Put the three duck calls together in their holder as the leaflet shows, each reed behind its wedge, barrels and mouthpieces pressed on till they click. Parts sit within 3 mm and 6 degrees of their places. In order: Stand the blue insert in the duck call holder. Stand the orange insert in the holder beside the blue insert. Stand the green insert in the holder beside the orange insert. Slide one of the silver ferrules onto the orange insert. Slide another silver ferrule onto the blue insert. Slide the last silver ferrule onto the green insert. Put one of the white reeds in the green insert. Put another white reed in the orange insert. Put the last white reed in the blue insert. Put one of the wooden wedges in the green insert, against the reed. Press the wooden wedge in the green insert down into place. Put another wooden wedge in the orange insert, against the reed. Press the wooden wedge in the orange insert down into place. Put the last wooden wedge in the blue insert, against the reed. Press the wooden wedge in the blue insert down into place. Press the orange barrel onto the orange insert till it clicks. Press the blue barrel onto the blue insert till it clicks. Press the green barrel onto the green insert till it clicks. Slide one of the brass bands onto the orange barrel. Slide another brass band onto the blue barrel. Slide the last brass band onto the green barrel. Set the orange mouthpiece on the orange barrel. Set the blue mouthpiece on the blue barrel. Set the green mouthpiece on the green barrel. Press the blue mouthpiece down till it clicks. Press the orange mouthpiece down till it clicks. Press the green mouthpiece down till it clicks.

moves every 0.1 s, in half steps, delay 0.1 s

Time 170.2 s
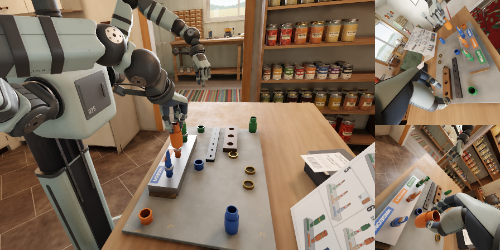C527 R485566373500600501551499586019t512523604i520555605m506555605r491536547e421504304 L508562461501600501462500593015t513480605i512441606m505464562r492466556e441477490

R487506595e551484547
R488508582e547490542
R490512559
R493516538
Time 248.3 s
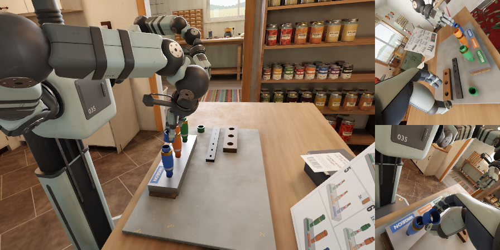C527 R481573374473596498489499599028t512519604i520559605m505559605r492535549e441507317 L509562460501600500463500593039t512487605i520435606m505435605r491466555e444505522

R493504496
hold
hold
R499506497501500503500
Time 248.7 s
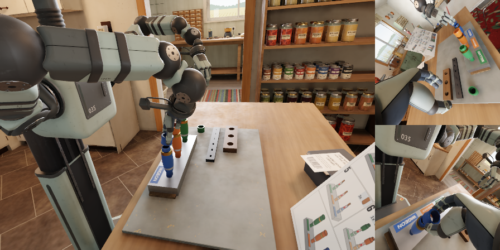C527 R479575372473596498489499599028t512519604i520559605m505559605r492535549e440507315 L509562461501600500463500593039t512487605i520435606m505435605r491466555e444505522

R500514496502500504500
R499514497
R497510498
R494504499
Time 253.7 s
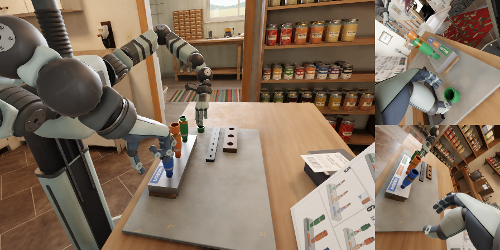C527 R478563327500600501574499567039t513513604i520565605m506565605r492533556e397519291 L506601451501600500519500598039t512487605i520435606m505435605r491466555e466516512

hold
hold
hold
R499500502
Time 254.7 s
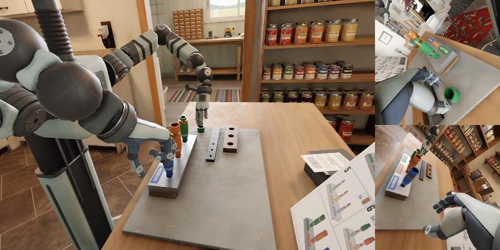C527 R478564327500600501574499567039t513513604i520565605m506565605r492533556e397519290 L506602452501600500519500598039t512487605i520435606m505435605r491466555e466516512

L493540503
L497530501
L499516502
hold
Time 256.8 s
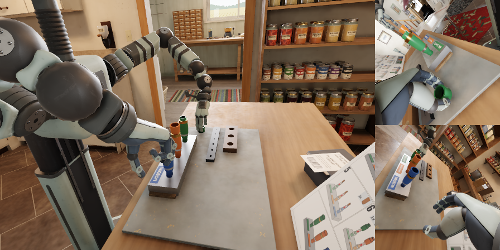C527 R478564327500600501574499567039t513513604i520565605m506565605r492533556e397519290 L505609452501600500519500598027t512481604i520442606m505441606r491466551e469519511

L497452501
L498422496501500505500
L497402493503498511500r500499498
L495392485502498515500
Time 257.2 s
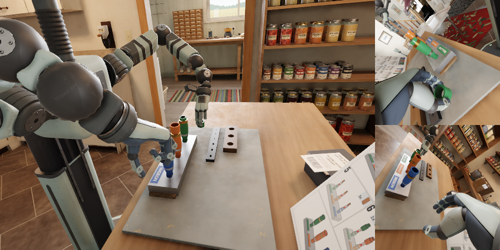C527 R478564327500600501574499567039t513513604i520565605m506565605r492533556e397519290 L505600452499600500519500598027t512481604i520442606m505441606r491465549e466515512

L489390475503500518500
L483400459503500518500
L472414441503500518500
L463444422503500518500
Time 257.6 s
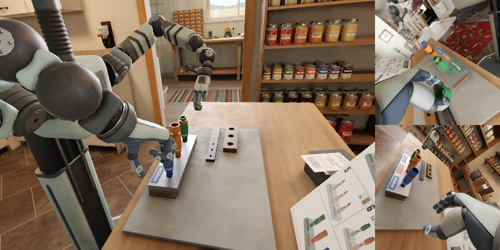C527 R478564327500600501574499567039t513513604i520565605m506565605r492533556e397519290 L503578446488599502518500598027t512481604i520442606m505441606r491464547e463505509

L457472409503500518500
L458494411502500515500
L463504422501500510500e532510466
L471512443
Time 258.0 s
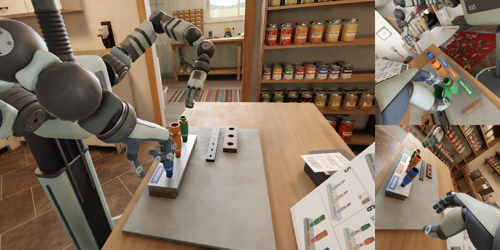C527 R478564326500600501574499567039t513513604i520565605m506565605r492533556e397519290 L495571429476597505518500598027t512481604i520442606m505441606r491464547e467503501

L480516464
L489510484
hold
hold
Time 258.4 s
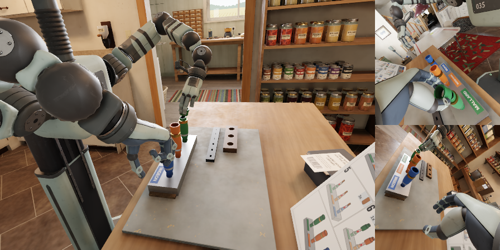C527 R478564326500600501574499567039t513513604i520565605m506565605r492533556e397519290 L491573420474596505518500598027t512481604i520442606m505441606r491464547e471504497

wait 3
L498500503
Lt500491498
hold
hold
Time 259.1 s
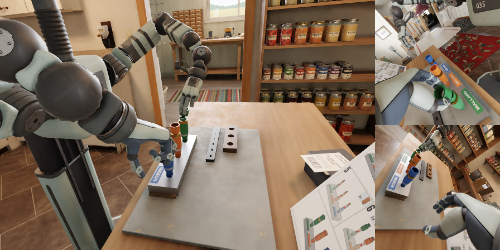C527 R478564326500600501574499567039t513513604i520565605m506565605r492533556e397519290 L491573420474596504518500598027t512481604i520443606m505441606r491464547e471504497

L499506502497500501500
L499512502
L498512503497500501500
L496508502
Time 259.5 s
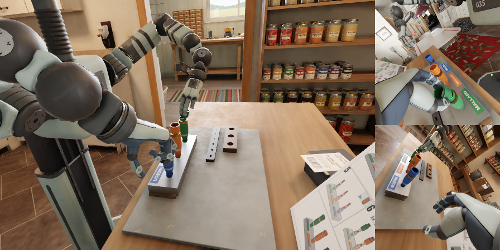C527 R478564326500600501574499567039t513513604i520565605m506565605r492533556e397519290 L491575420473596503518502598027t512482604i520443606m505441606r491464547e472505497

L493504503
L492500502
L489500503498500487500
L488500504495500474500
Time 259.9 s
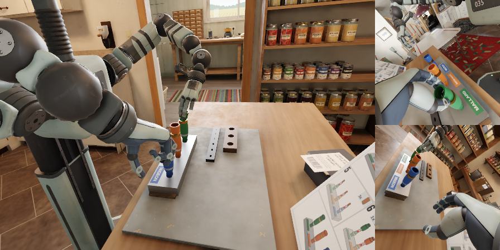C527 R478564326500600501574499567039t513513604i520565605m506565605r492533556e397519290 L490576420474597503518502598027t512482604i520443606m505441606r491464547e472506498

L488502504494500468500
L488502504494498468500
L491504504494500471500
L493506503496500476500
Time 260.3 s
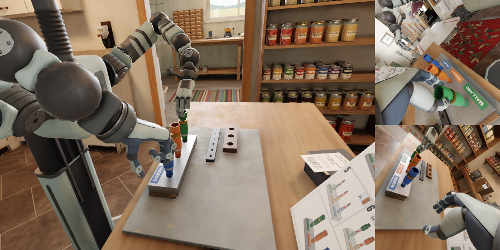C527 R478564327500600501574499567039t513513604i520565605m506565605r492533556e397519290 L488576420496600498518502598027t511481604i520443606m505441606r491464547e467504503

L496506502498500487500
hold
hold
hold
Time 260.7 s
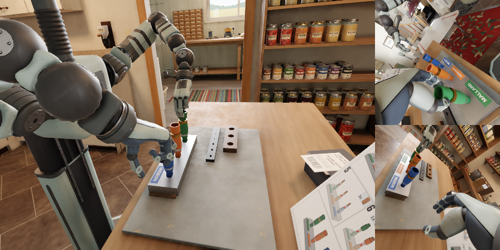C527 R478564326500600501574499567039t513513604i520565605m506565605r492533556e397519290 L488577420505600497518502598027t511482604i520443606m505442605r491464547e465503505

L499498502
L499494502
L499494502
hold
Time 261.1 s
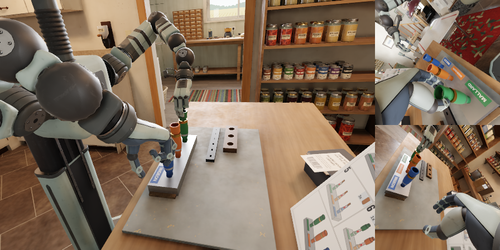C527 R478564327500600501574499567039t513513604i520565605m506565605r492533556e397519290 L488576420504600497518502598027t511482604i520443606m505442605r491464547e465503505

Lt502490498i500505498m499505498
hold
hold
L502496501502500508500
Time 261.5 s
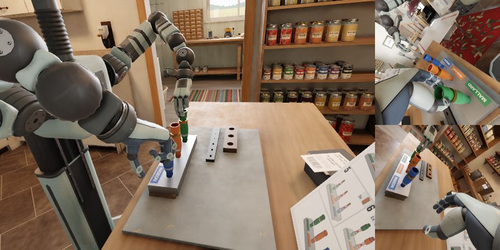C527 R478564327500600501574499567039t513513604i520565605m506565605r492533556e397519290 L488576420504600497518502598027t512482604i520443605m505442605r491464547e465503505

L507494500506500518500
L511494497508502521500
L511494497506502520500
L505494499504500512500
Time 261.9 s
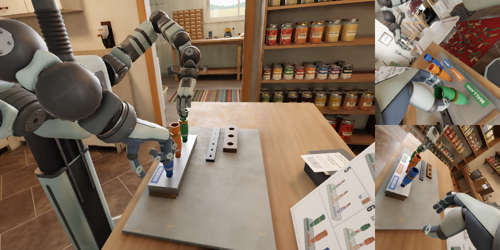C527 R478564327500600501574499567039t513513604i520565605m506565605r492533556e397519290 L490575420493600501519500598027t512482604i520443605m504442605r491464547e467502501

hold
L496498502
hold
L499500502500500500500
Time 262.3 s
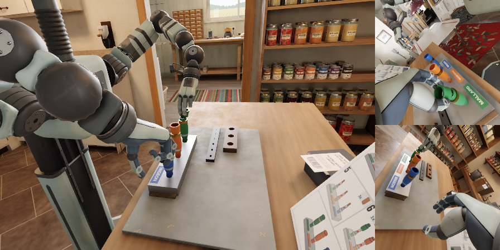C527 R478564327500600501574499567039t513513604i520565605m506565605r492533556e397519290 L490575420489599503518499598027t512482604i520443605m504442605r491464547e468502499

L499504502502500504500
L497506501506500506500
L496508500
L496506500
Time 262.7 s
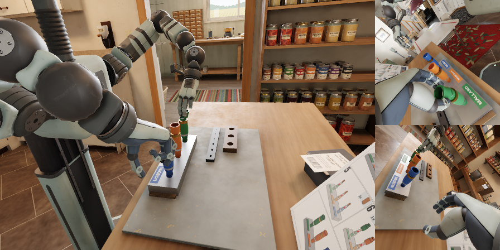C527 R478564326500600501574499567039t513513604i520565605m506565605r492533556e397519290 L490575420486599505518497598027t512482604i520443605m504442605r491464547e469502498

L493504503
L491500504499502497500
L488500504497500486500e492502514
L488500504495500474500e484500523
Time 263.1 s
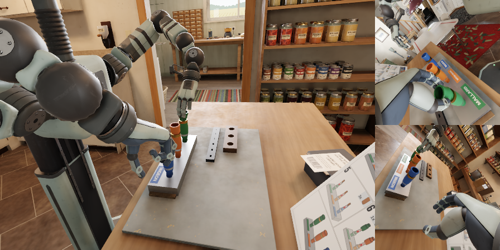C527 R478564327500600501574499567039t513513604i520565605m506565605r492533556e397519290 L489576420488599505519497598027t512482604i520443605m504442605r491464547e469502498

L488502504494500468500
L489504503494500468500
L492506502496500472500
L495506504497500477500
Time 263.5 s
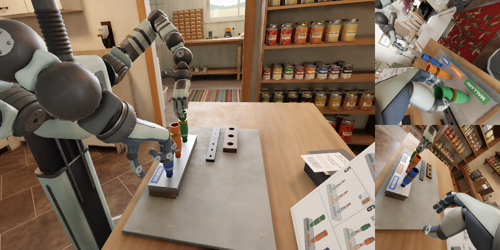C527 R478564327500600501574499567039t513513604i520565605m506565605r492533556e397519290 L488577420510599501518498598027t512482604i520443605m504442605r491464547e465502503

L498506503498500487500
hold
hold
hold
L496508502502500492500t501485496i499506499m501506498
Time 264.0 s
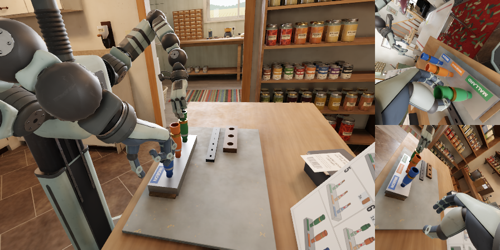C527 R478564326500600501574499567039t513513604i520565605m506565605r492533556e397519290 L488577420518598500518497598026t512482604i520444605m504442605r491464547e463501504

L496512502502500485500t501478494i499509498m500509497
L496514502i499510498m500510497
L498514503502500497500t502478494
Lr500499500
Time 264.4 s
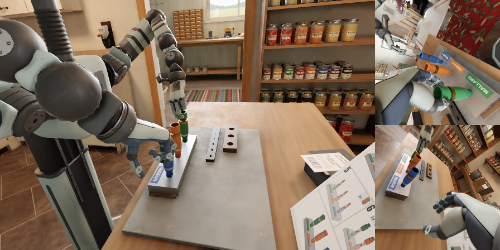C527 R478564326500600501574499567039t513513604i520565605m506565605r492533556e397519290 L488578420525597500517495598025t511481604i521445605m504442605r491464547e463501504

hold
hold
hold
Lt503484496i498506498m500508497
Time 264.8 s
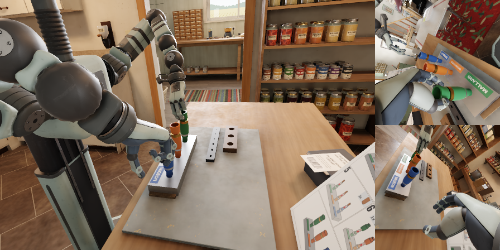C527 R478564326500600501574499567039t513513604i520565605m506565605r492533556e397519290 L488579420526597501517495598024t511480604i521445605m504442605r491463547e463501504

L499502502t501495499i499502499m500503499
Lt500501500i500499500m500499500
L499500502t500501500
Lt500501500i500499500m500499500
L499494502t500501500i500499500m500499500
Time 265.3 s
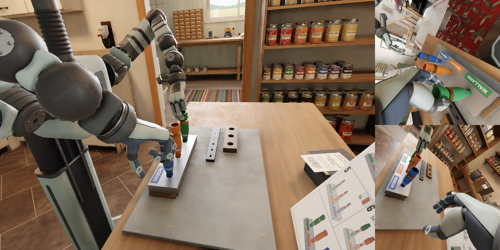C527 R478564326500600501574499567039t513513604i520565605m506565605r492533556e397519290 L488579420525597501517494598026t511481604i521444605m504440605r491463547e463501504

L498476503t500503500i500496500m500497500
L497456501t500507500i500491500m500494500r500501502
L497444501t501506500m501494500r500502505
L499444502t501503500i499495500m501497500r500502506
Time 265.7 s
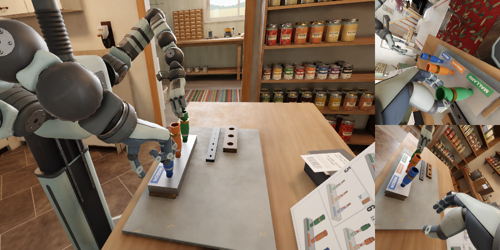C527 R478564327500600501574499567039t513513604i520565605m506565605r492533556e397519290 L488575420525597501518495598033t511484604i521440605m504437605r491464548e461499504

L499462502t501500500r500501505
Lt501499500m500501500r500501503
L499498502r500500502
hold
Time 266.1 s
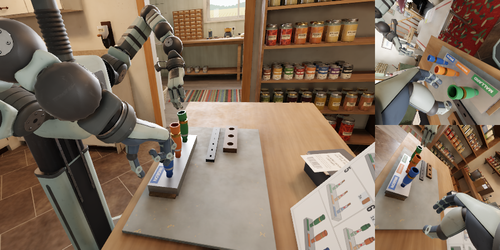C527 R478564326500600501574499567039t513513604i520565605m506565605r492533556e397519290 L488567420525597501517495598040t512487604i520435605m505434605r491466554e458496505

Lr500500501 B499500500
B491500500
B476500500
B460500500
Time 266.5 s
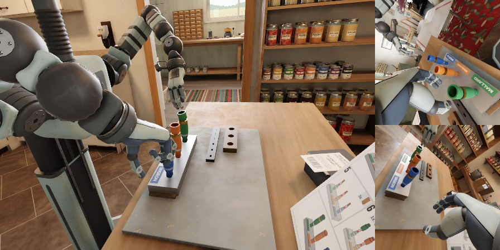C527 R478564327500600501574499567039t513513604i520565605m506565605r492533556e396519291 L488567420525597501517494598039t512487604i520435605m505435605r491466555e457496505

B449500500
B445500501
B448500501
B456500500
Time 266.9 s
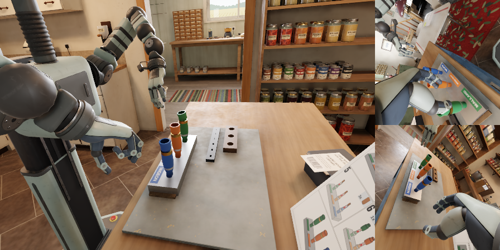C527 R457563331501600501574499567039t513513604i520565605m506565605r492533556e377520295 L467566425526597501517495598039t512487604i520435605m505435605r491466555e438496510

B471500500
B488500500
hold
hold
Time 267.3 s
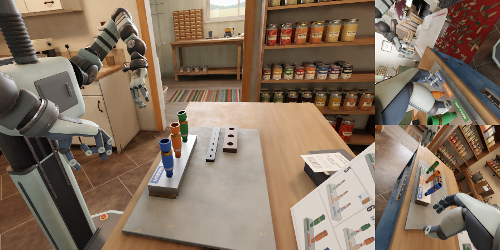C527 R444563334501600501574499567039t513513604i520565605m506565605r492533556e364519298 L454566428526597501517494598039t512487604i520435605m505435605r491466555e425496512

hold
hold
hold
hold
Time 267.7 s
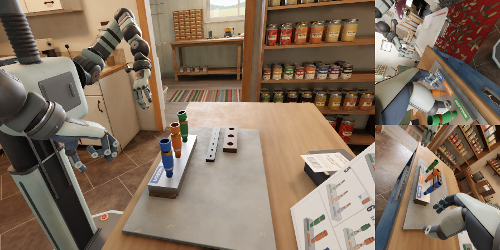C527 R447564334500600501574499567039t513513604i520565605m506565605r492533556e365519298 L456567427525597501517494598039t512487604i520435605m505435605r491466555e425496512

hold
hold
hold
hold
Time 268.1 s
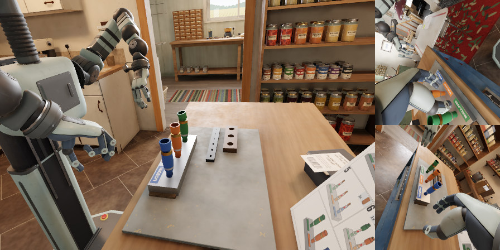C527 R446564334500600501574499567039t513513604i520565605m506565605r492533556e365519298 L456567427525597501517494598039t512487604i520435605m505435605r491466555e425496512

Rt504502501i501503500m500501501
Rt525514499i501516499m500509502r500500505
Rt541533488i502534493m500533500r498507528
Rt540549473i502545482m499550490r496541544
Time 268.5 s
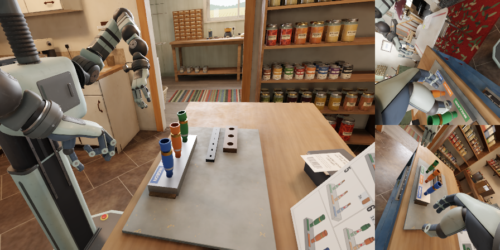C527 R446564334500600501574499567040t520516605i520570605m506567606r492533557e365519298 L455567428525597501517494598039t512487604i520435605m505435605r491466555e425496512

Rt517556463i501535481m498550480r492578527
Rt493546467m498531481r494576502
Rt487526481i500507493r499547485
Ri500505494m500505495r501515490
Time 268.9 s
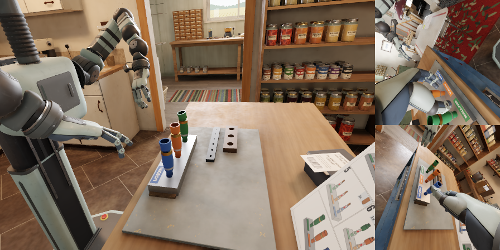C527 R446564334500600501574499567031t559576570i522615587m504624591r485601597e365519298 L456567427525597501517494598039t512487604i520435605m505435605r491466555e425496512

Rt495504498r501508493
R507494511r500506494 L508488507
R523484528t498501500 L521470515500498500500
R541480548501506494500 L546462532498490503500
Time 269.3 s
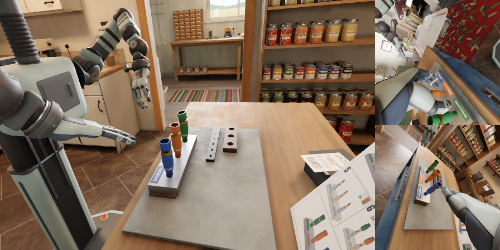C527 R446564334500600501574499567025t548587562i522620581m504629586r485621583e365519298 L456566428525597501517494598039t512487604i520435605m505435605r491466555e425496513

R556484566507516485500r500500499 L571466548497478510500
R561492572511524478500 L589476558494470513500
R560496571510526476500r500499500 L592486560496466514500
R556500566511528474500r500499500 L591494558496466514500
